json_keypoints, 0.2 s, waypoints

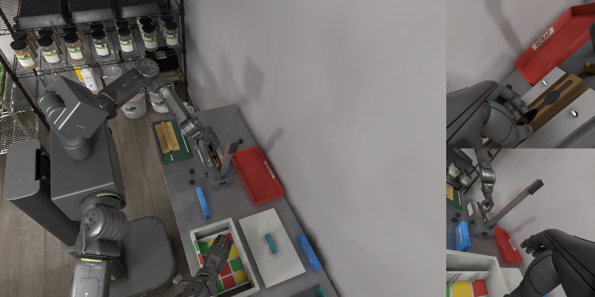R 363 -340 1042, 31 33 -89, 61 65 45, 81, tips 13 -11 103, 18 89 104, 3 89 105, -11 90 102, -24 88 86. L 520 150 925, 1 0 -100, -100 0 -1, 12, tips 12 -27 104, 20 -52 104, 5 -52 103, -8 -33 50, -18 -33 45. Base. Camera 233 -575 1978, 26 54 -80, 93 -35 7
{"right": {"points": [326.4, -380.0, 1149.1, 332.7, -373.3, 1019.3, 393.8, -307.5, 1064.7], "thumb": [13.0, -10.7, 103.2], "index": [18.2, 89.4, 104.1], "middle": [3.1, 89.2, 105.4], "ring": [-10.8, 90.3, 102.1], "little": [-23.6, 87.6, 85.9]}, "left": {"points": [519.0, 149.6, 1044.8, 504.0, 149.6, 924.7, 535.7, 149.5, 925.0], "thumb": [12.5, -27.3, 103.5], "index": [20.2, -51.6, 104.4], "middle": [4.6, -51.6, 103.1], "ring": [-8.4, -33.3, 50.2], "little": [-18.0, -33.2, 45.1]}, "base": [0.0, 0.0, 0.000]}

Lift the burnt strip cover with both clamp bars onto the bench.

{"right": {"points": [327.7, -379.4, 1149.2, 333.8, -372.7, 1019.4, 395.0, -306.9, 1064.6], "thumb": [13.1, -10.3, 103.6], "index": [18.1, 89.4, 104.1], "middle": [3.2, 89.4, 105.4], "ring": [-10.8, 90.4, 102.1], "little": [-23.5, 87.8, 86.0]}, "left": {"points": [520.1, 150.5, 1040.6, 509.6, 150.3, 920.6, 529.6, 150.3, 920.6], "thumb": [17.4, -59.0, 86.6], "index": [17.7, -36.1, 98.0], "middle": [4.2, -39.0, 98.1], "ring": [-8.4, -34.3, 47.9], "little": [-18.0, -34.3, 42.9]}, "base": [0.0, 0.1, 0.000]}
